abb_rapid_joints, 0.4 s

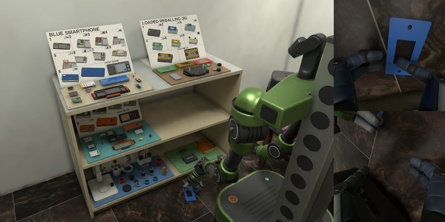R joints -1 9 54 68 -102 46, 408 -31 104, -10 61 -79, 45 -68 -58, 81, tips 0 -49 146, 12 49 147, -12 49 147. L joints -22 12 49 -44 -68 -71, 478 139 15, 0 0 -100, 39 92 0, 24, tips 0 21 129, 12 -20 130, -12 -20 130. Torso joints 52. Base. Camera -451 922 1365, 73 -45 -52, -53 -85 0
T_ROB_R: MoveAbsJ [-1.0,8.7,54.2,68.0,-101.7,45.6], vmax, fine, tool0;
T_ROB_R: g_MoveTo 80.9;
T_ROB_R: Set_thumb [0.0,-49.3,145.9];
T_ROB_R: Set_index [11.5,48.6,146.6];
T_ROB_R: Set_middle [-11.5,48.7,146.6];
T_ROB_L: MoveAbsJ [-21.8,12.2,49.2,-44.1,-67.9,-71.1], vmax, fine, tool0;
T_ROB_L: g_MoveTo 23.5;
T_ROB_L: Set_thumb [0.0,20.8,129.5];
T_ROB_L: Set_index [11.5,-19.9,130.1];
T_ROB_L: Set_middle [-11.5,-19.9,130.1];
Set_torso [52.3];
Set_base [0.0,0.0,0.0];

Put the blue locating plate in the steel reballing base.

T_ROB_R: g_MoveTo 81.4;
T_ROB_R: Set_thumb [0.0,-49.6,145.9];
T_ROB_R: Set_index [11.5,49.0,146.6];
T_ROB_R: Set_middle [-11.5,49.0,146.6];
T_ROB_L: MoveAbsJ [-21.8,13.9,44.5,-45.0,-65.8,-68.8], vmax, fine, tool0;
T_ROB_L: g_MoveTo 23.8;
T_ROB_L: Set_thumb [0.0,20.8,129.6];
T_ROB_L: Set_index [11.5,-19.7,130.0];
T_ROB_L: Set_middle [-11.5,-20.1,130.1];
Set_base [-0.2,0.0,0.0];
